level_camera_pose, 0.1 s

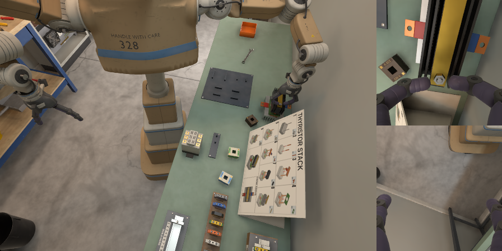R -490 628 404, 0 100 0, 99 0 12, 126, tips 0 -74 146, 0 74 147. L 454 793 600, 0 100 0, 100 0 -6, 21, tips 0 19 130, 0 -18 130. Base. Camera 918, 0 86 52, 100 1 0
R377657351500600500599500512126t500500500i500500500 L613698400500600500600500494021t500500500i500500500 B500500500

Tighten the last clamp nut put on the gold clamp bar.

L613698400500600500591500543021
